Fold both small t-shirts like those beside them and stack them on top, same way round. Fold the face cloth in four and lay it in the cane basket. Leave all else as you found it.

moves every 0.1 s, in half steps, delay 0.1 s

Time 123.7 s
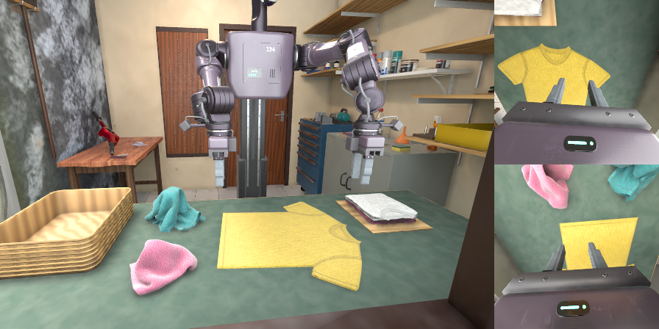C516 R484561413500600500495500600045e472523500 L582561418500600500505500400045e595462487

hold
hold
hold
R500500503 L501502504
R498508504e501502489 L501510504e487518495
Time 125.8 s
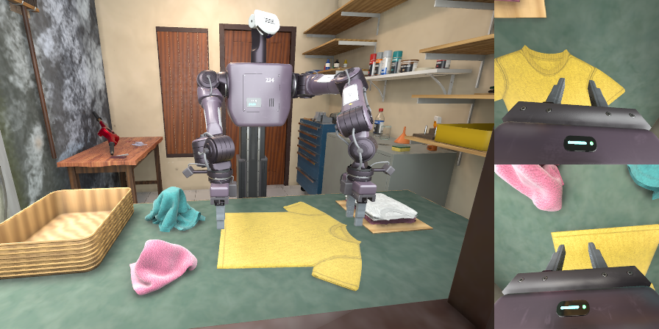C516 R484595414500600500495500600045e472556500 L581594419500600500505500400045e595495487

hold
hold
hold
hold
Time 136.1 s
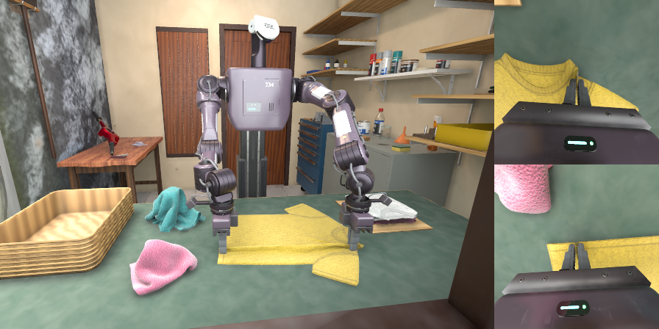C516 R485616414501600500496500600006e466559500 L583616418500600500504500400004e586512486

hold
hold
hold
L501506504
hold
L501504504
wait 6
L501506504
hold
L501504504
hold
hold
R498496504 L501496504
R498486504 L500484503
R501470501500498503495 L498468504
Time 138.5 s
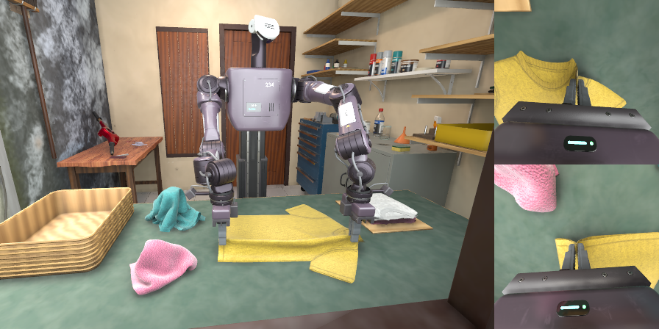C516 R485605414500600500495500600003e470559500 L582605418501600499505499400004e594502487

R501438489489498499500 L503440500490496498500
R503438486483498499500 L501438499485496498500
R502438485479498498500 L500438497479498498500
R502440485478496496500 L502440496476498497500
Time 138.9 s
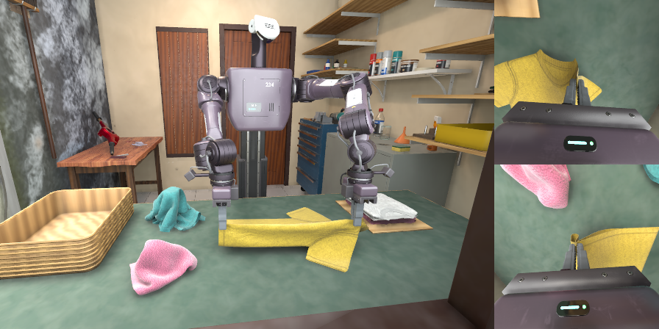C516 R485592410501599490493510599003e472558501 L583591417502599489507489401004e605493492

R502444485476496497500 L502444493476496497500
R502454485476496497500 L502452493479496498500e527472521
R502464485479496498500 L500462494480498499500
R501474489485498498500 L500472497485498498500
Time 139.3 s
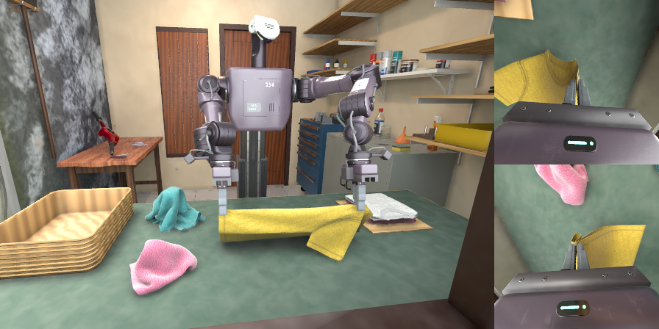C516 R486580407503596473491528596003e472560502 L583580415504596473509472404004e614486497

R500480494490500498500 L500482500490498498500
R499490499494500500500 L500490500494500500500
L499496501497500500500
hold
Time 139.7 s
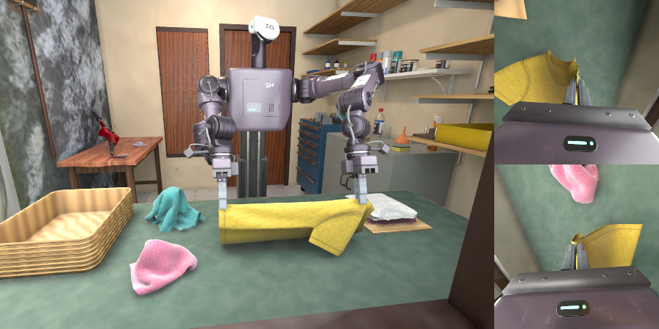C516 R486577405504594466490534594003e471560502 L584577414505594466510466406004e615486499

hold
hold
R500498503
L499498501
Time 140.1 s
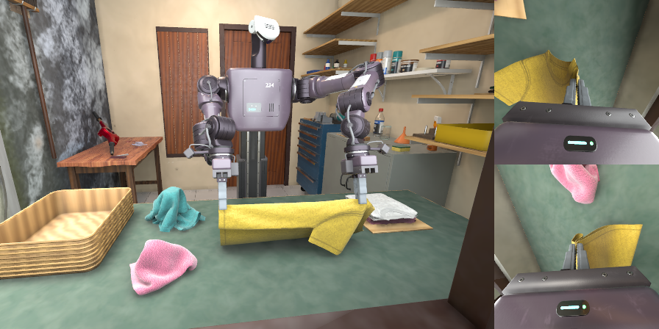C516 R486577405504594466491534594003e471560502 L583577415505594466510466407004e615486499

L500498500
hold
hold
hold
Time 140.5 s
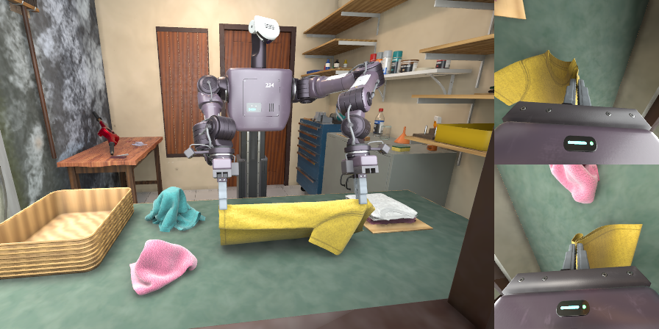C516 R487577405504594467491534594003e471560502 L584577414505594466510466406004e615486499

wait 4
R499488499496500498500 L500490500496500498500
R497478494492498500500 L500478497492500500500
R499464490487498498500 L499464493489498499500
R501452486485498498500 L500452492485498498500
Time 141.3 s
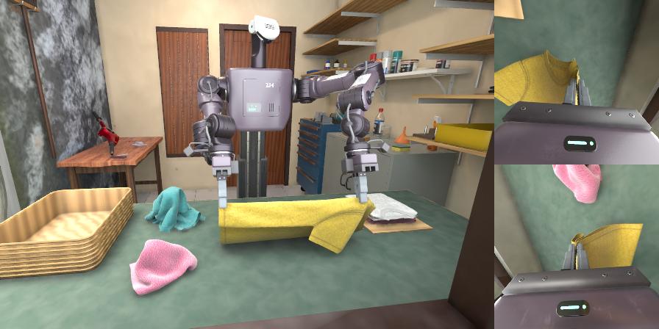C516 R486574404505593463490537592003e471560502 L584574413505593463510462408004e617484500

R501442480482498498500 L499442487482498498500
R501436477479498498500 L501436483480498499500
R501436477479498498500 L502436482480498499500
R501434477479498498500 L502436482479498498500e508482512
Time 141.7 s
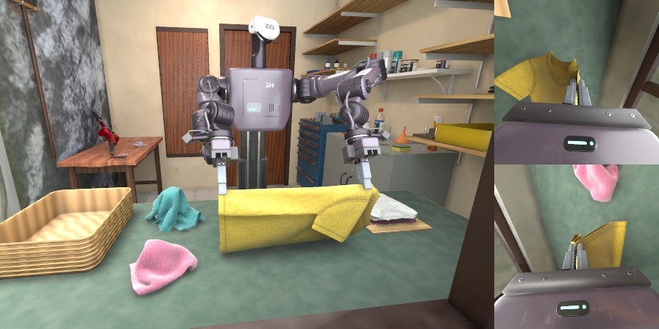C516 R487562399507586450489550586003e470558499 L584561410507587450510450414004e620480504

R503434476479498498500 L499434482479498498500e505478512
R501434477480500499500 L501434483480500499500e504482510
R500434476482500498500 L501434480480500499500
R501434475480500496500 L502434479482500498500
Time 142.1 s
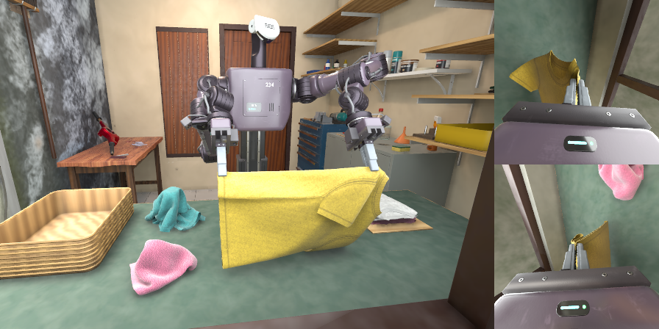C516 R488546392509577437490564576003e468555495 L584546405508577436510436424004e622476508

R503436473480500496500 L504436478483500496500
R503436476482500498500 L502436479482500498500
R502442479485500498500 L501442480485500498500
R502450482487500498500 L501450483486500497500e494486500
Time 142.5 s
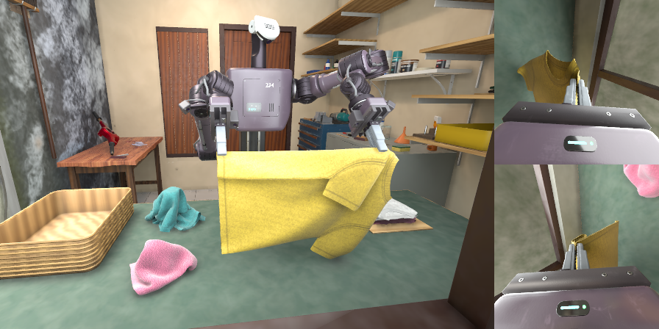C516 R488532386510568427491573567003e465551490 L585532399510568428509427432004e623473510

R501462486490500498500 L501462489490500498500
R498472491493500498500 L500474494493500498500
R499486499 L500484497
hold
